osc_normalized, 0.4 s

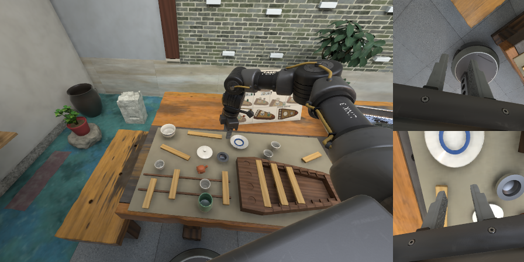R 586 -340 88, 0 0 -100, -98 20 0, 38. L 400 430 260, 0 0 -100, 24 -97 0, 32. Base. Head -19 46. Camera 127 -25 663, 65 -22 -72, -32 -95 0

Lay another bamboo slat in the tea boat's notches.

[0.295, 0.176, -0.074, 0.002, 0.002, -0.355, 0.31, 0.000, 0.000, 0.000, 0.000, 0.000, 0.000, 0.42, 0.000, 0.000, 0.000, 0.000, 0.000]
